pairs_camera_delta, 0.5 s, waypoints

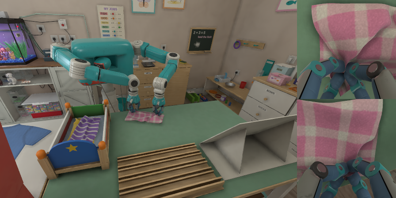R -99 79 915, -3 86 50, -58 -42 69, 0, tips 0 -5 121, 8 0 123, 0 9 123, -13 0 122. L 62 94 895, -3 87 50, -81 27 -52, 6, tips 0 7 122, 10 0 122, 0 -13 122, -5 0 122. Base. Camera 546, 3 -87 -50

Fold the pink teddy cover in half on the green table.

R: position x=-3 y=-3 z=+3 rotation rx=+0.0 ry=-0.1 rz=+0.1 grip=+46 thumb thumb_x=+0 thumb_y=-26 thumb_z=+2 index index_x=+22 index_y=+0 index_z=+0 middle middle_x=+0 middle_y=+21 middle_z=+0 ring ring_x=-16 ring_y=+0 ring_z=+2 | L: position x=+6 y=-1 z=+2 grip=+39 thumb thumb_x=+0 thumb_y=+23 thumb_z=+1 index index_x=+20 index_y=+0 index_z=+0 middle middle_x=+0 middle_y=-17 middle_z=+1 ring ring_x=-25 ring_y=+0 ring_z=+0 | base forward=-1 left=+0 turn_left=+0.0
